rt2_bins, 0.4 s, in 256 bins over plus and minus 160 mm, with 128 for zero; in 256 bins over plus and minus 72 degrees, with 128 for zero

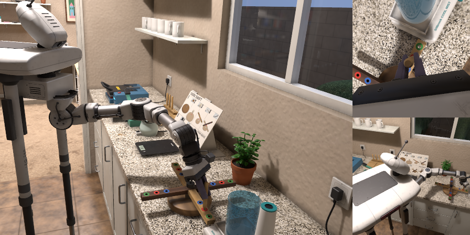R 934 -228 1012, 42 -13 -90, -31 -95 0, 14. Base. Camera 1037 -1197 1626, -21 92 -33, 97 24 4

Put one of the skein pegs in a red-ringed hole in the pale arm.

0 128 127 122 130 130 128 255 128 128 128
